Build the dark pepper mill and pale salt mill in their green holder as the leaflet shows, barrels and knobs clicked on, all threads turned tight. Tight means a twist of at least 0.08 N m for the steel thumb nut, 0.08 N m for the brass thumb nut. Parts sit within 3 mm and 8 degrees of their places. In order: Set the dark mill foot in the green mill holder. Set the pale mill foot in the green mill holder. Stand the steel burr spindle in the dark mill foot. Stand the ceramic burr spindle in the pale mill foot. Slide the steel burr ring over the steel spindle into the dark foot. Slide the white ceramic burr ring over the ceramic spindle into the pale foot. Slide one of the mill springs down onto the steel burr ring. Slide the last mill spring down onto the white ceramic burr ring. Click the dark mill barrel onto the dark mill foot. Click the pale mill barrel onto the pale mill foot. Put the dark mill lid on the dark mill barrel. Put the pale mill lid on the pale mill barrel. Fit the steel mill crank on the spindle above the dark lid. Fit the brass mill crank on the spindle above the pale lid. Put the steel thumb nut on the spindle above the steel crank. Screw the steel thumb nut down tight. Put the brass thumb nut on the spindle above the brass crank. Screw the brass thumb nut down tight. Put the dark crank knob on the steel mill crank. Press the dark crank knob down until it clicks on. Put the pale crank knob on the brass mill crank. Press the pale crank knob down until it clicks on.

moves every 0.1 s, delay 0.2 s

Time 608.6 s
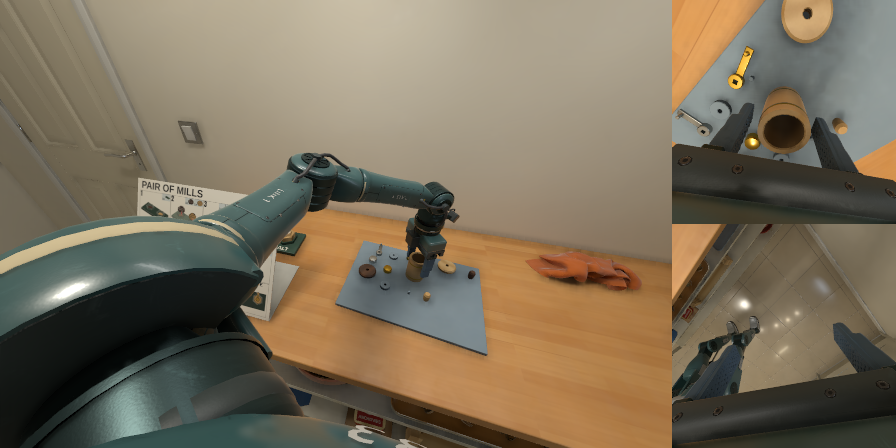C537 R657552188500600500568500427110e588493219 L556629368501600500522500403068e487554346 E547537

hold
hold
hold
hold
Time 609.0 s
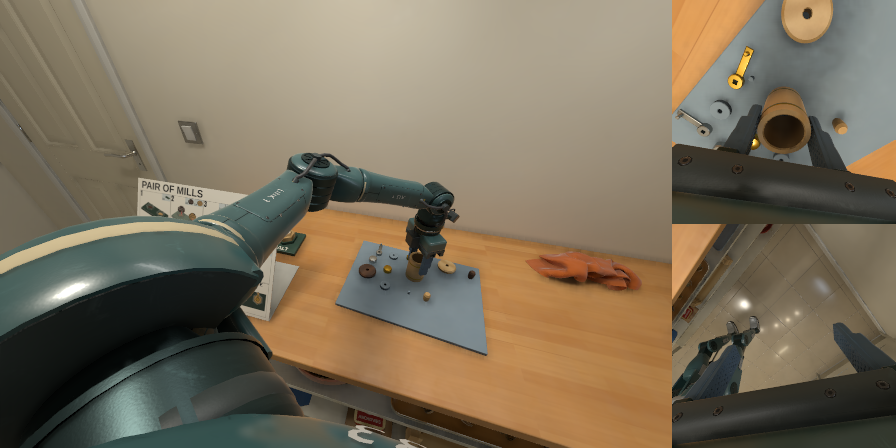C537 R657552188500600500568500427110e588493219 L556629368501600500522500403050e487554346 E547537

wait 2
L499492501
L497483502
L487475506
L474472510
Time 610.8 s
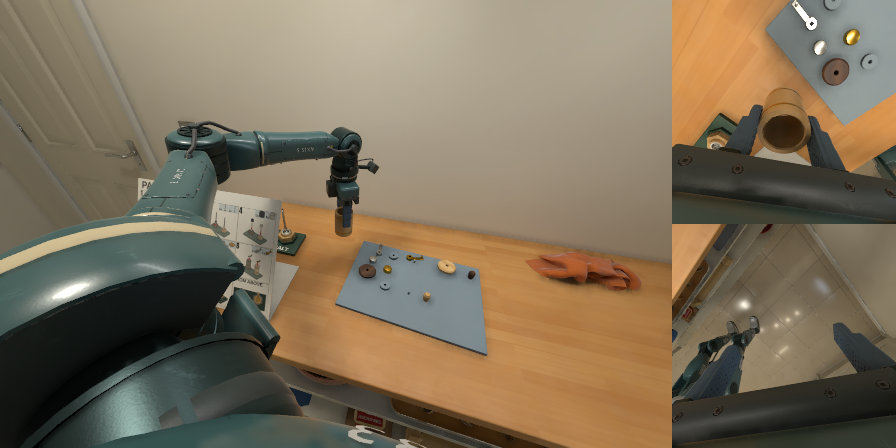C537 R657552188500600500568500427110e588493219 L502604390501600500523500403050e442543347 E547537

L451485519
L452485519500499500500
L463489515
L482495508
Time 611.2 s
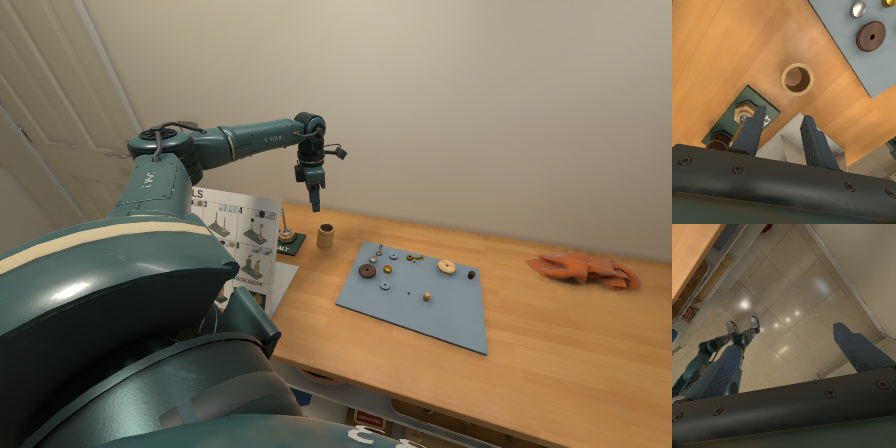C537 R657552188500600500568500427110e589493219 L479597399502600500523500403041e429543342 E547537

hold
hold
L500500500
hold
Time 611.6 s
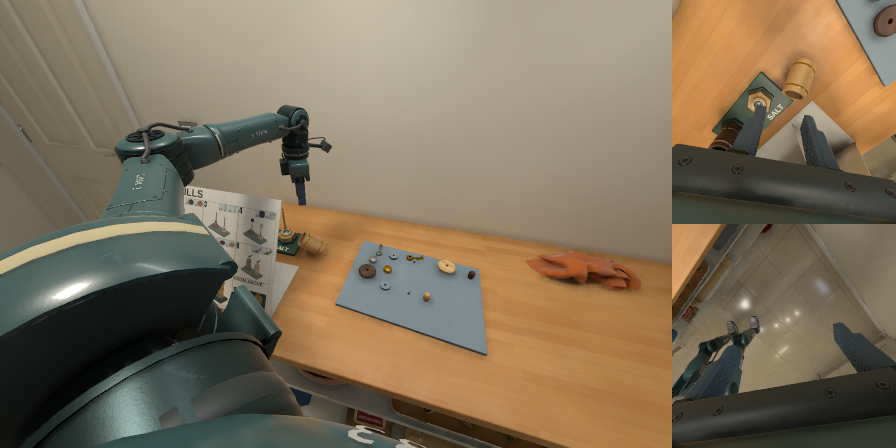C537 R657552188500600500568500427110e588493219 L474596401502600500524500403041e427543342 E547537

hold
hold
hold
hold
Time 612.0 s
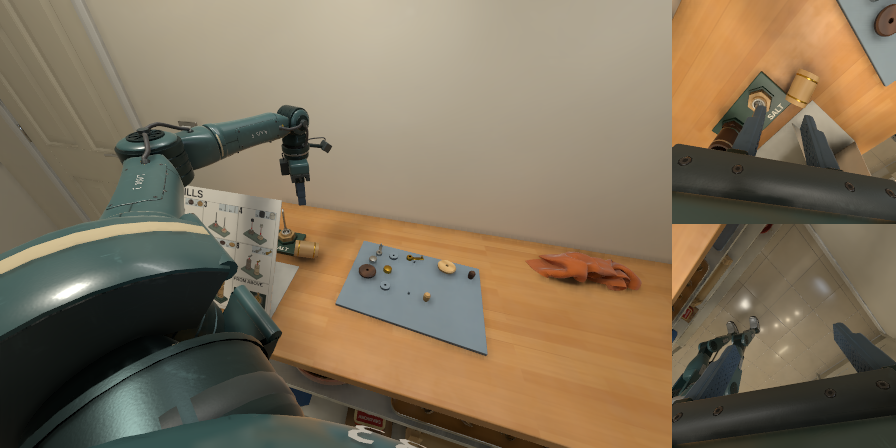C537 R657552188500600500568500427110e588493219 L474596401501600500524500403041e427543342 E547537

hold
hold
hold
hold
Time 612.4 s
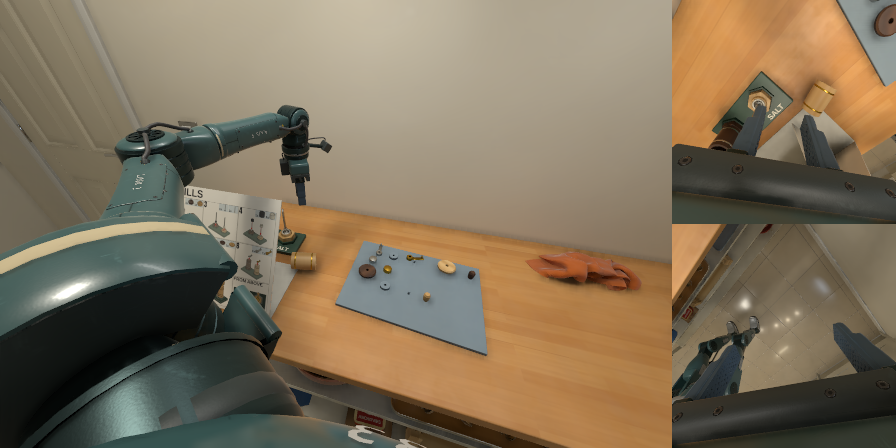C537 R657552188500600500568500427110e588493219 L474596401501600500524500403041e427543342 E547537

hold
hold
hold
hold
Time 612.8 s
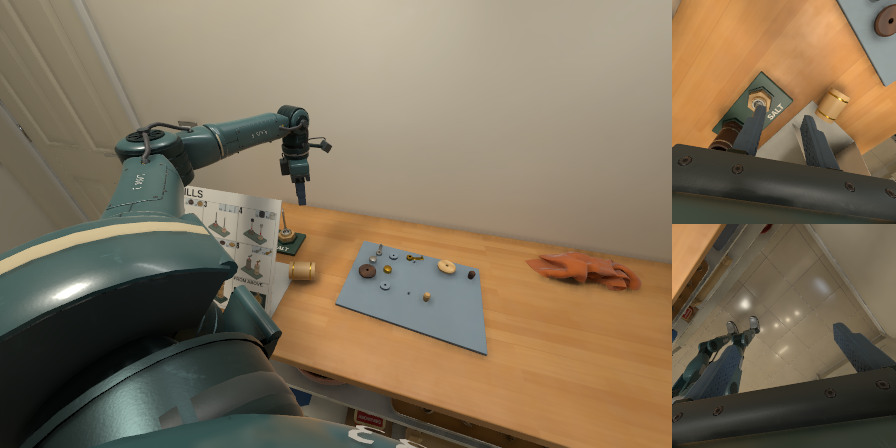C537 R657552188500600500568500427110e588493219 L474596401501600500524500403041e427543342 E547537

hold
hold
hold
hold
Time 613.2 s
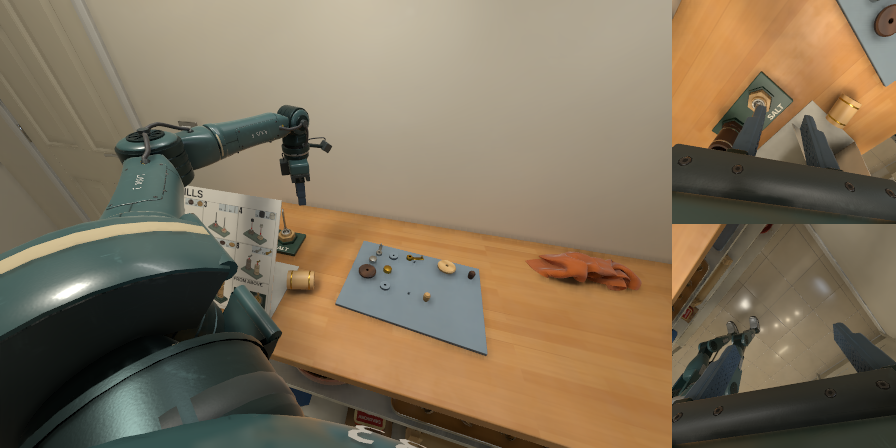C537 R657552188500600500568500427110e588493219 L474596401501600500524500403041e427543342 E547537

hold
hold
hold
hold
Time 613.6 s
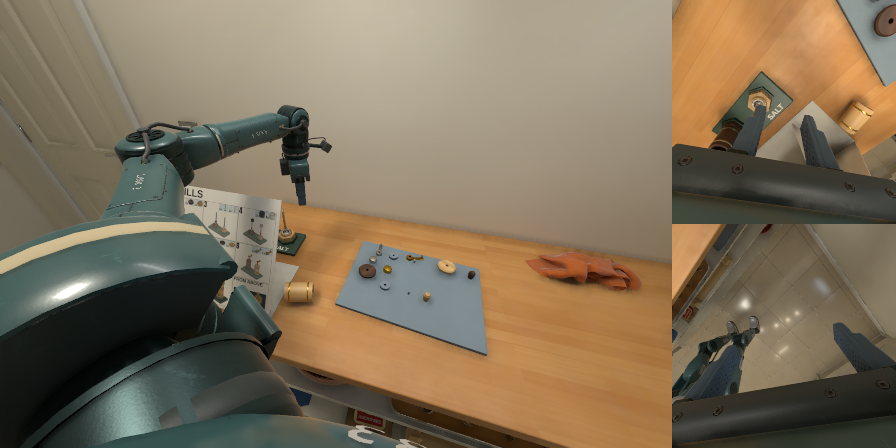C537 R657552188500600500568500427110e588493219 L474596401501600500524500403041e427543342 E547537

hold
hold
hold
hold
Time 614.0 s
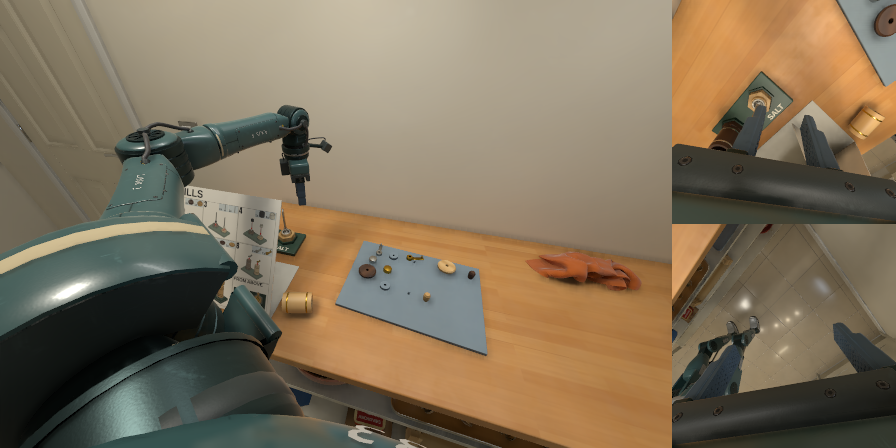C537 R657552188500600500568500427110e588493219 L474596401501600500524500403041e427543342 E547537

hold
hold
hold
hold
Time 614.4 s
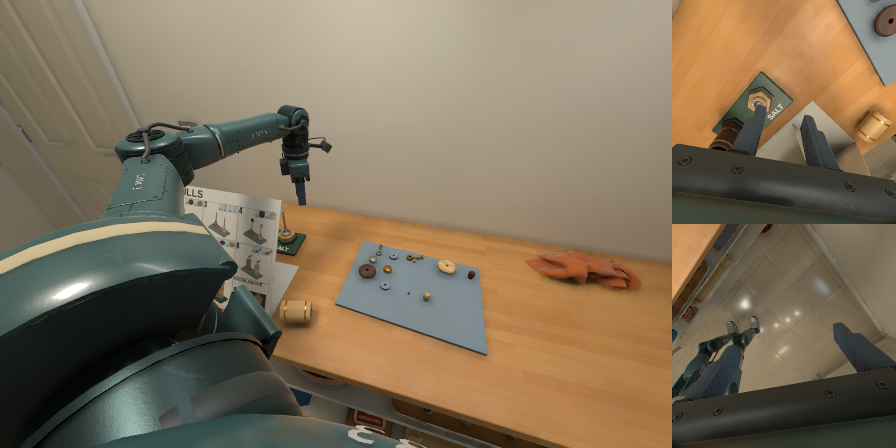C537 R657552188500600500568500427110e588493219 L474596401501600500524500403041e427543342 E547537

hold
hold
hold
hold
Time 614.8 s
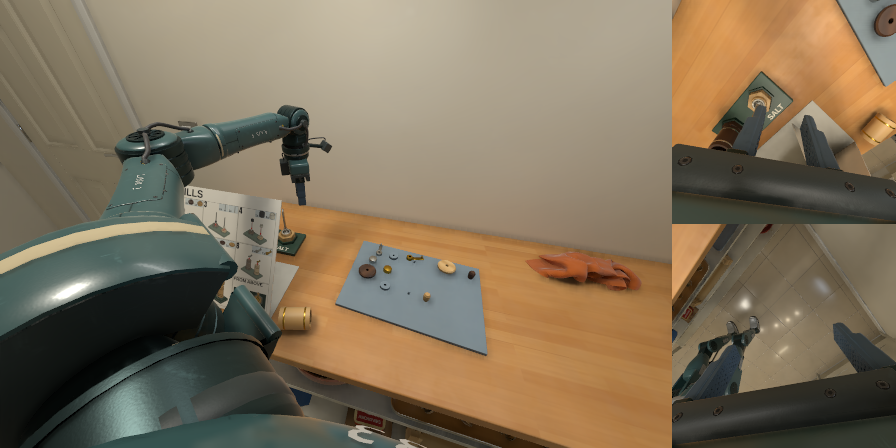C537 R657552188500600500568500427110e588493219 L474596401501600500524500403041e427543342 E547537

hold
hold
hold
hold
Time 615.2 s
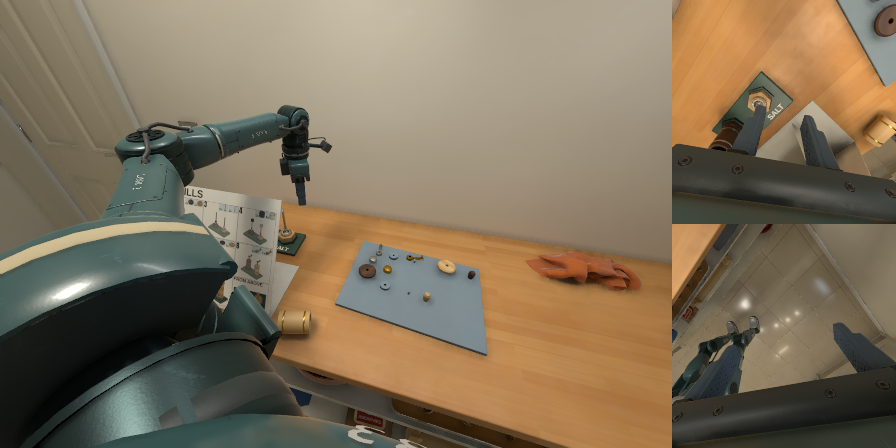C537 R657552188500600500568500427110e588493219 L474596401501600500524500403041e427543342 E547537

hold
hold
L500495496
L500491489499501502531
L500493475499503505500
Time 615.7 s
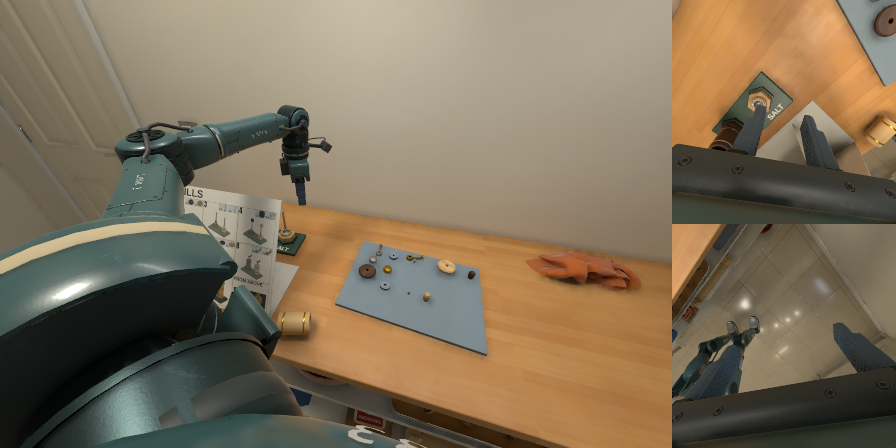C537 R657552188500600500568500427110e588493219 L474596401501600500524500403041e427543342 E547537

L501500462498504508500
L501504453498504510500
L500505448497505512500
L500505446497505512500
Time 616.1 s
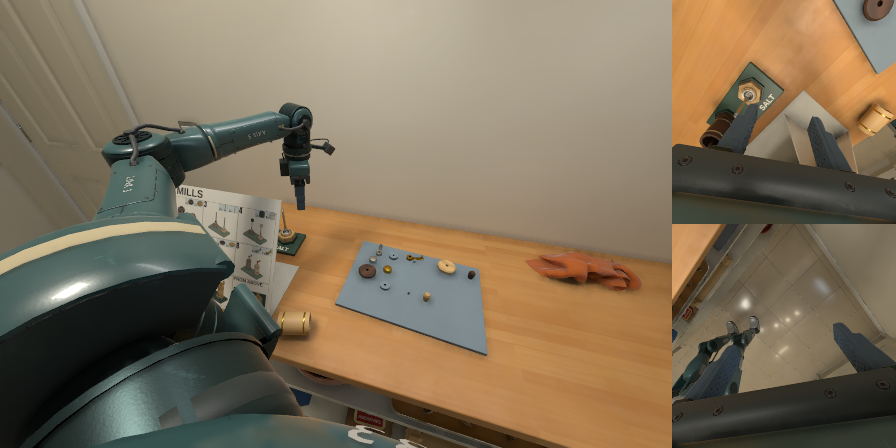C537 R657552188500600500568500427110e589493219 L474594389493600498520500402068e422543339 E547537

L501505446497505512500
L501505447498505511500
L501505447498505512500
L500505447498505512500
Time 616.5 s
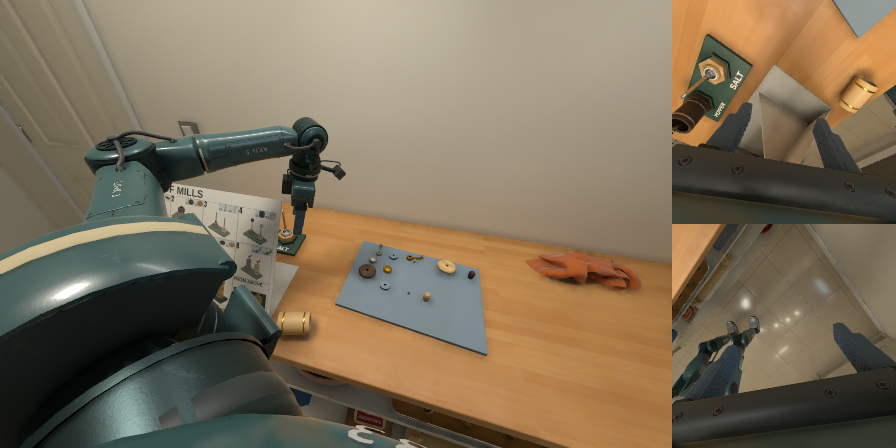C537 R657552188500600500568500427110e588493219 L474596370478597497513500401072e419544337 E547537

L501505447498505512500
L501510448498505511500
L501517451498504511500
L500528459499503509500e522502513
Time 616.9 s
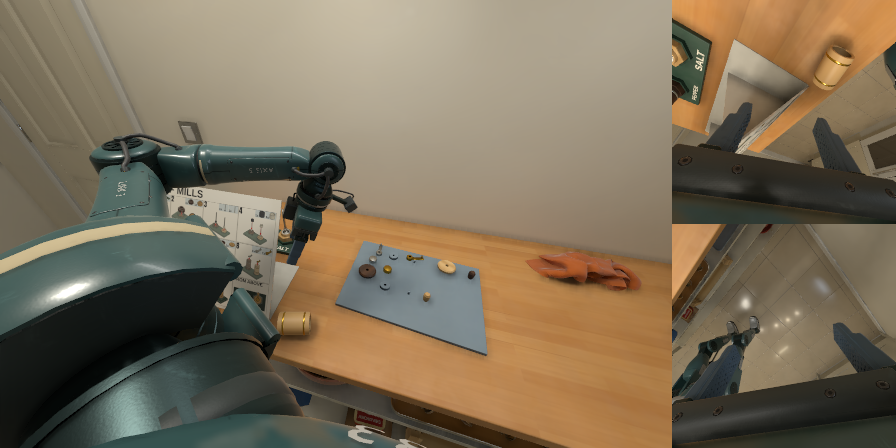C537 R657552188500600500568500427110e589493219 L474598345459591499505500400072e423545339 E547537

L500538468499503507500e524504513
L500543481499502504500
L500543492
L500533498500500500500
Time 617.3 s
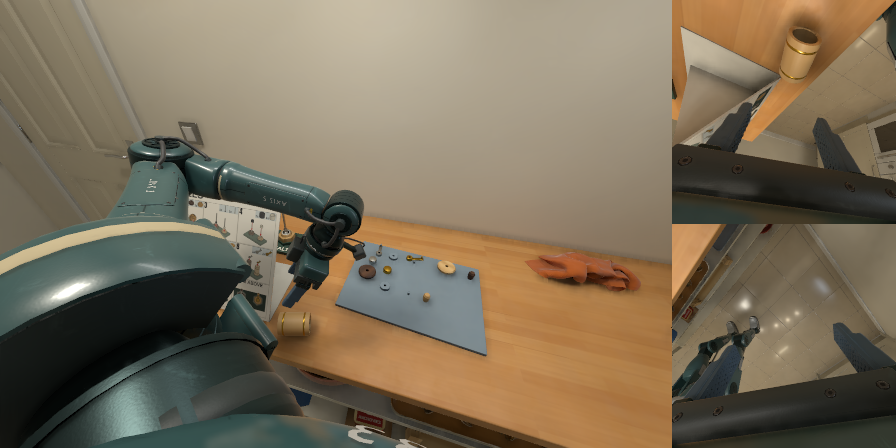C537 R657553188500600500568500427110e589493220 L474609330449586500500500400072e430546343 E547537

L500523499
L501511500
L500503500
L500500500
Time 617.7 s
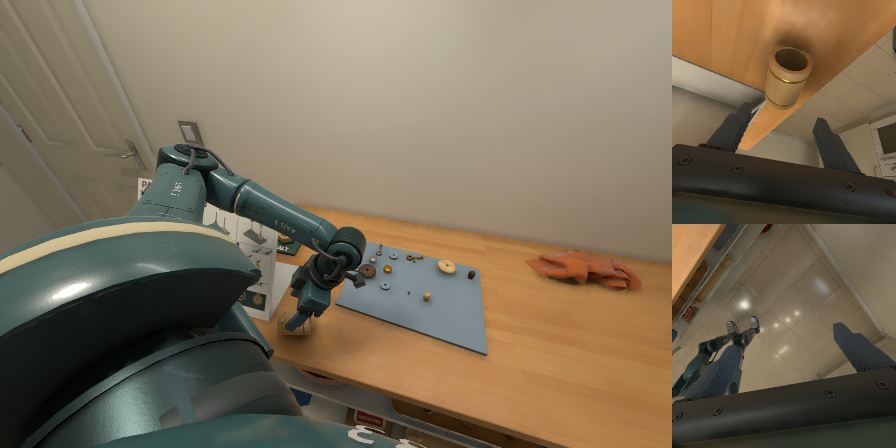C537 R657552188500600500568500427110e589493219 L474623328447585500499500400072e435550345 E547537

hold
L500501501
L500506503
L500511504500500501500
L500514503
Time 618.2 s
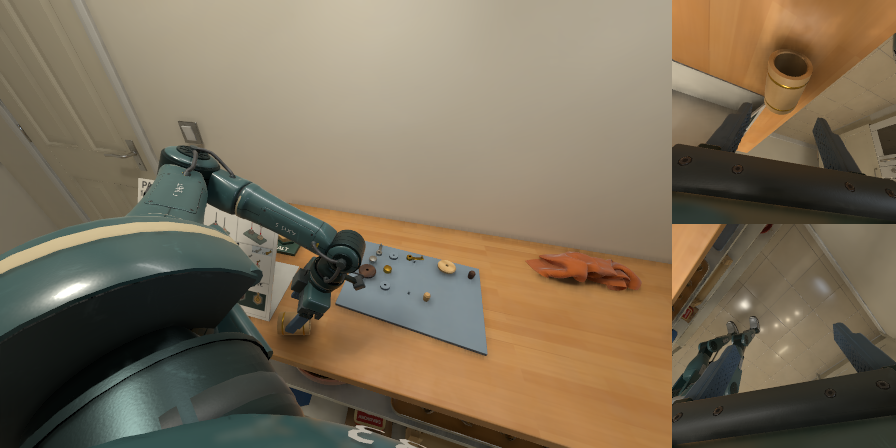C537 R657552188500600500568500427110e588493219 L474624328448585500499500400072e435550345 E547537

L500515501
L500517500
L500518500
L500518500
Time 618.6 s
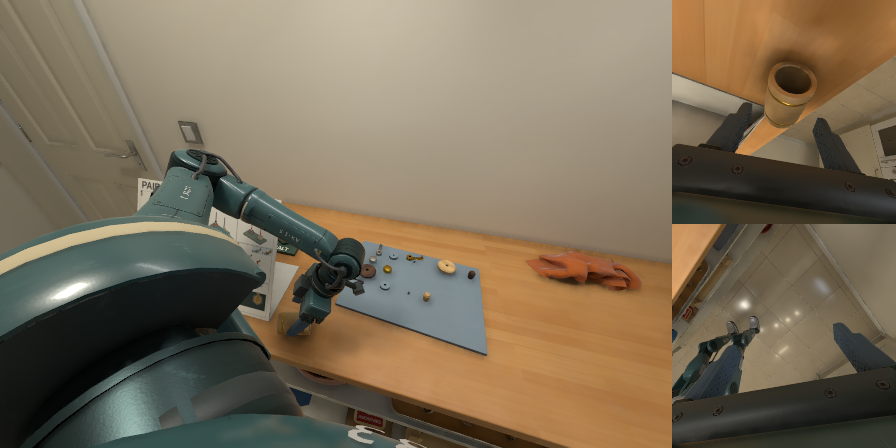C537 R657552188500600500568500427110e588493219 L474631329447585500499500400072e437552346 E547537

L500515500
L500510500
L500505500
hold
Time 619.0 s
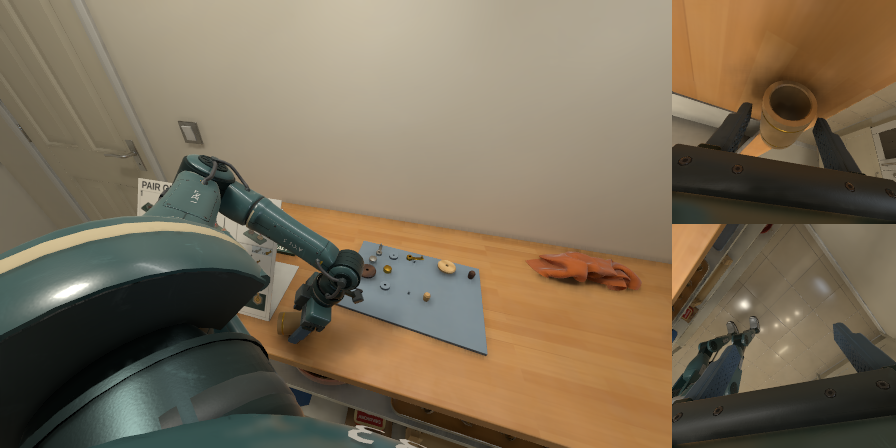C537 R657552188500600500568500427110e588493219 L474638329447585500500500400072e440555346 E547537

hold
L500500500500500500469
hold
hold
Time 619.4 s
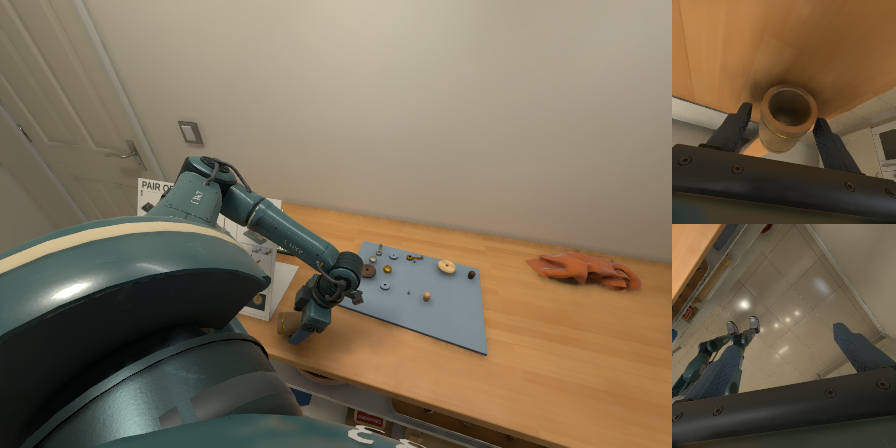C537 R657552188500600500568500427110e588493219 L474638329447585500499500400072e440555346 E547537

hold
hold
hold
hold
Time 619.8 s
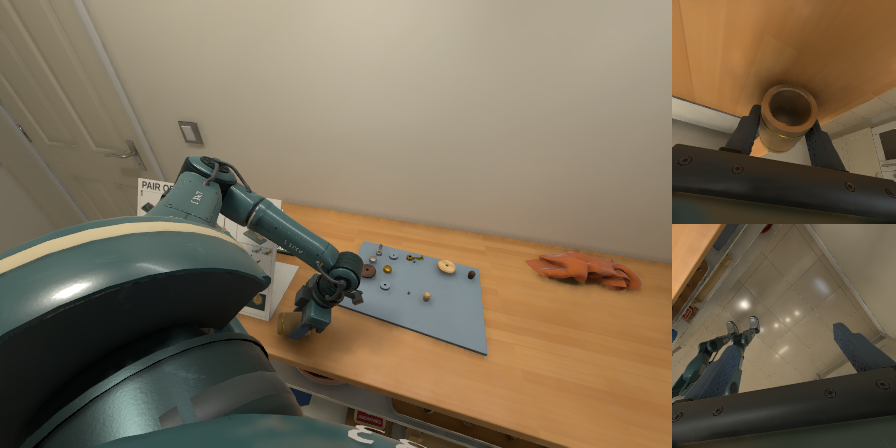C537 R657552188500600500568500427110e588493219 L474638329447585500499500400050e440555346 E547537

hold
L500491500
L500482501500500499500
L502475503500496497500
L505473507500492495500
L507482511501488492500
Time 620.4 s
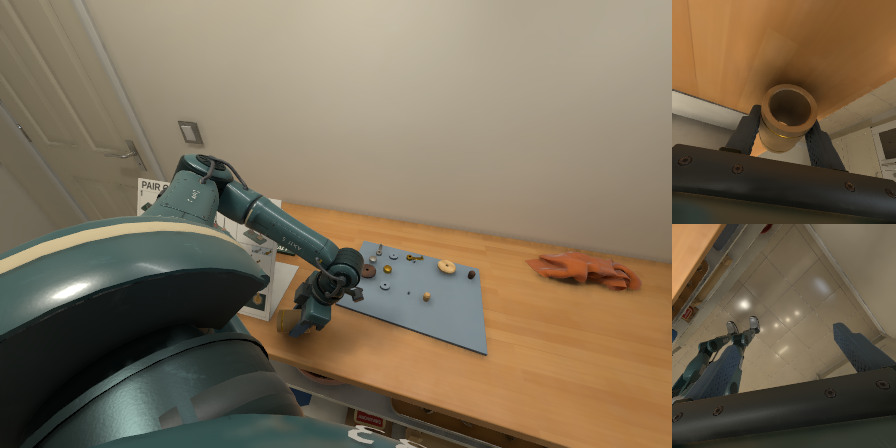C537 R657552188500600500568500427110e588493219 L474635329447585500499500400050e438554346 E547537

L508494513501485490500
L508501514502484490500
L508502514503484490500
L509502514503484490500
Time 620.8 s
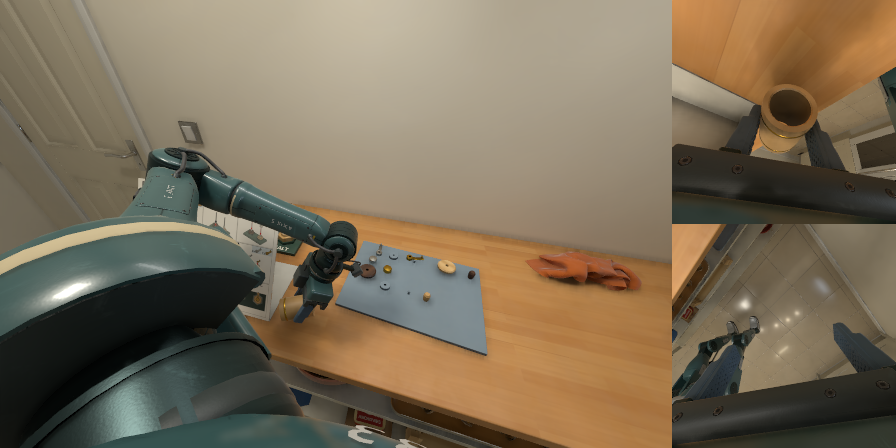C537 R657552188500600500568500427110e588493219 L477627333458590493516500401050e430550343 E547537

L509501515504484490500
L509501515505484490500
L509501515505484490500
L508501516506484490500
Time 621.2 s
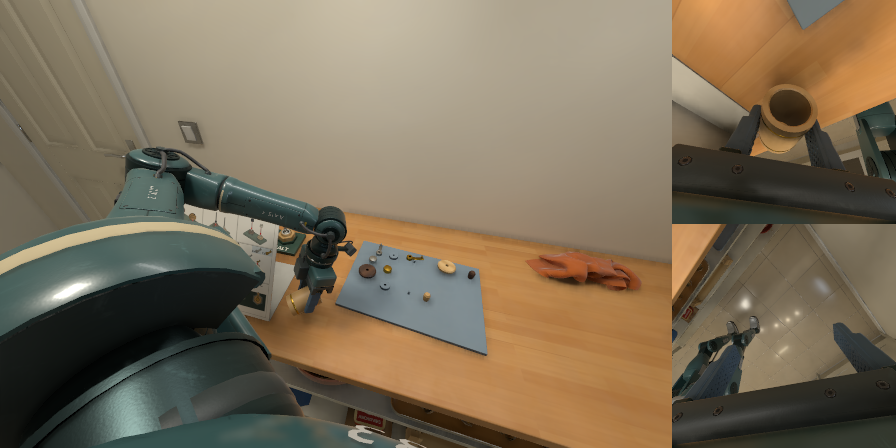C537 R657552188500600500568500427110e588493219 L481628339474596489538500408050e425549340 E547537

L508501516506484491500
L508500516507484492500
L508500517507484492500
L508500517508484492500
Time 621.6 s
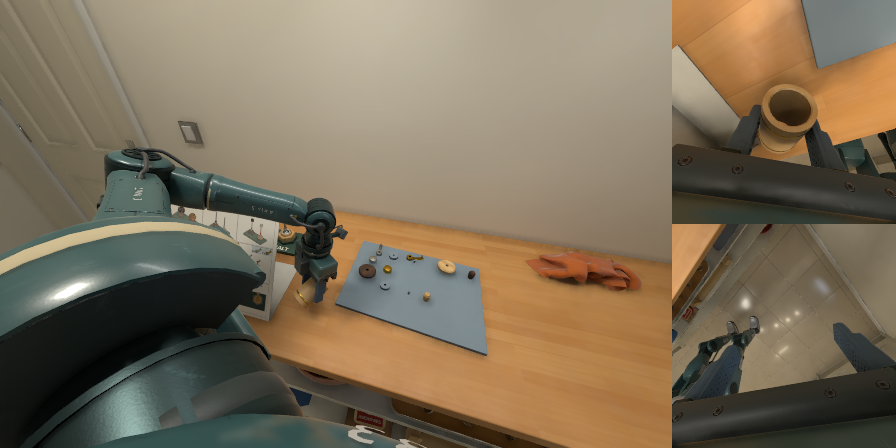C537 R657552188500600500568500427110e588493219 L484628346490599492559500419050e420549337 E547537

L508500517508484493500
L508500516508484493500
L507500517509485493500
L507500517510485494500
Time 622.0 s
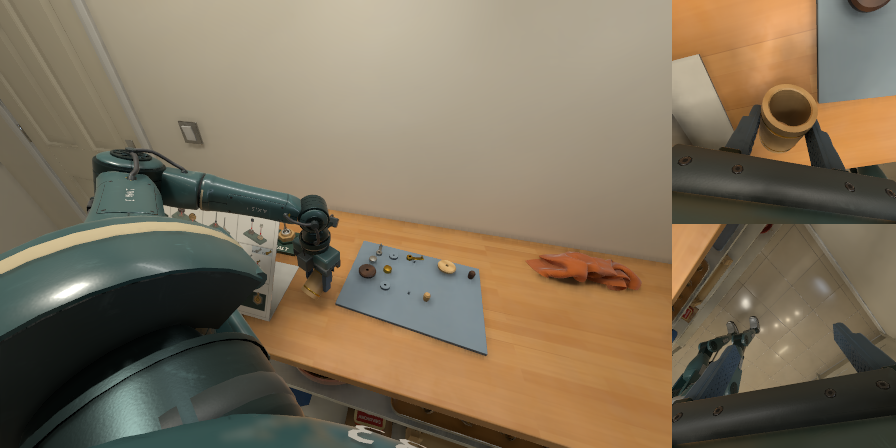C537 R657552188500600500568500427110e589493219 L488628354503600504579500438050e418548336 E547537

L507500518510484495500
L507500518510484496500
L506499518510484496500
L505499517510484496500
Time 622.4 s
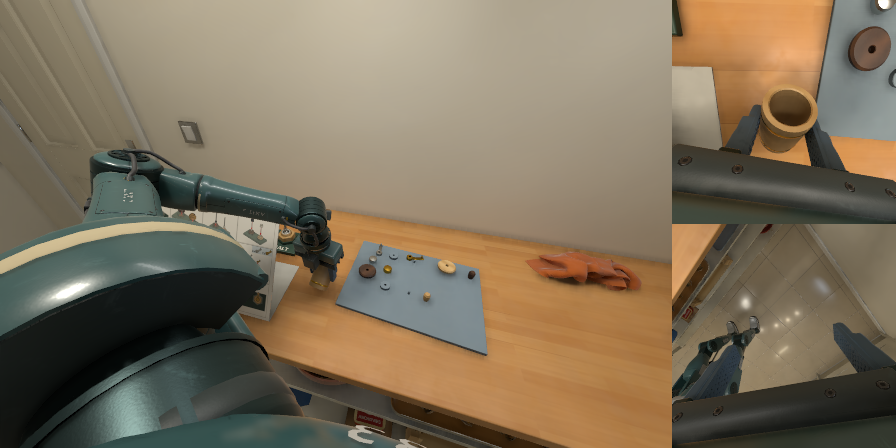C537 R657552188500600500568500427110e589493219 L491628361509598517590500455050e417548336 E547537

L505499518510484497500
L505499518511484498500e512500509
L505499518511484498500
L505498518511484499500
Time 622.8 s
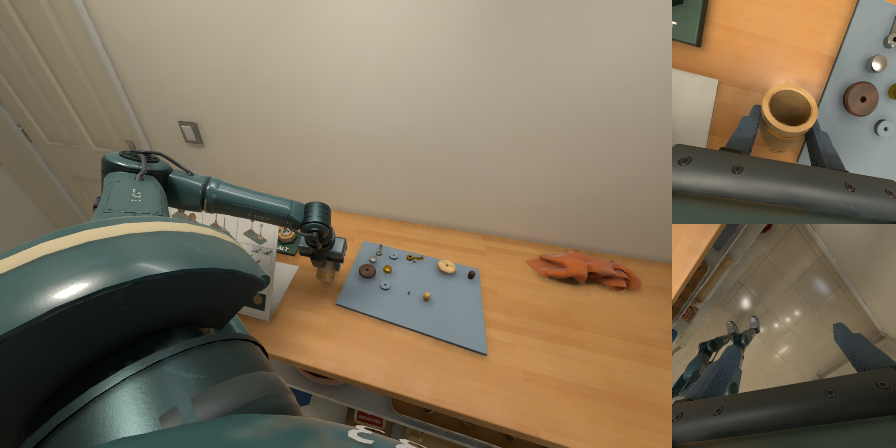C537 R657552188500600500568500427110e589493219 L493628368508594533598500478050e420549337 E547537

L504499517511484500500
L504499517511484501500
L503499517511484501500
L503498517511484501500
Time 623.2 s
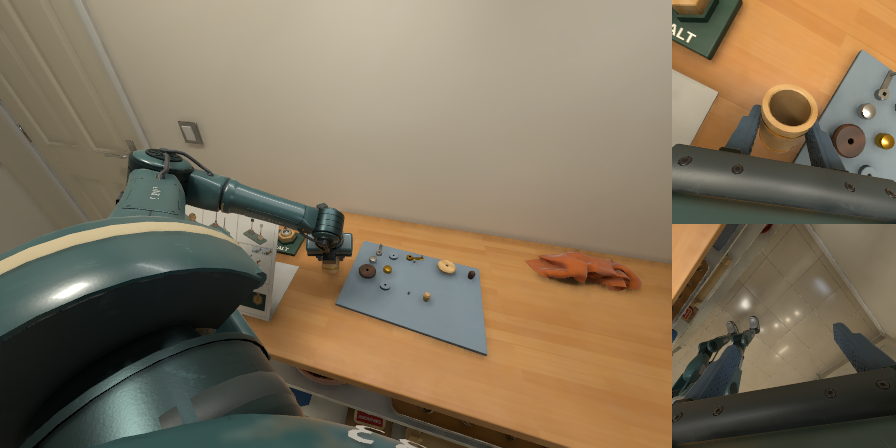C537 R657552188500600500568500427110e589493219 L495628376499587549600500501050e427550341 E547537

L503498517511484502500
L503499516510484503500
L503498516510484504500e531504509
L502498516510484504500
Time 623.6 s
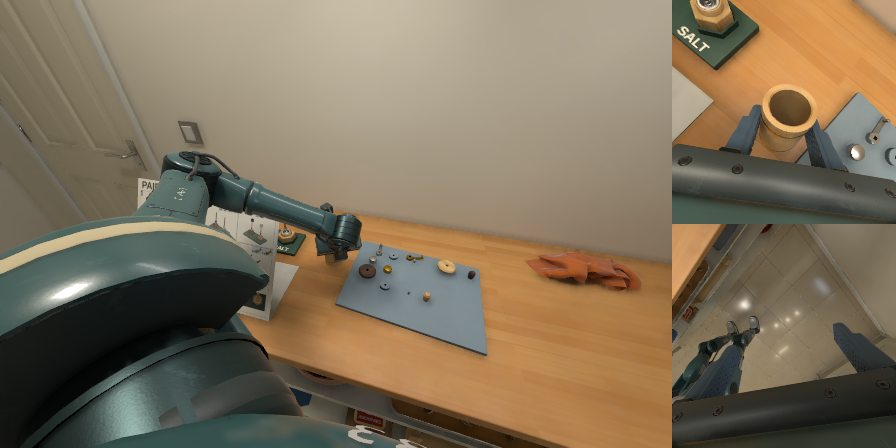C537 R657552188500600500568500427110e589493219 L497627383485578560597500525050e437553345 E547537

L502497516510484505500
L502499515510484506500
L503498514510485506500
L503500514509485506500
